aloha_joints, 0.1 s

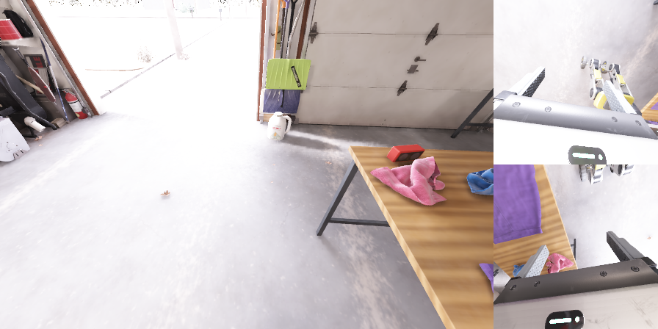R joints 170 72 -128 117 128 -115 46, 271 -328 431, 0 0 -100, 0 100 0, 110. L joints 21 133 1 110 137 -97 15, 274 377 440, 0 0 -100, 0 -100 0, 110. Torso joints 448. Base. Head 5 42. Camera 123 7 528, 74 6 -67, 9 -100 0
[0.361, 2.325, 0.016, 1.926, 2.392, -1.689, 0.269, 1.00, 2.959, 1.252, -2.226, 2.034, 2.234, -2.010, 0.796, 1.00, 0.448, 0.000, 0.000, 0.000, 0.086, 0.733]

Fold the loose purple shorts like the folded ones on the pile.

[0.360, 2.326, 0.019, 1.927, 2.394, -1.688, 0.270, 1.00, 2.961, 1.254, -2.226, 2.035, 2.235, -2.011, 0.797, 1.00, 0.448, 0.004, 0.000, -0.056, 0.088, 0.732]
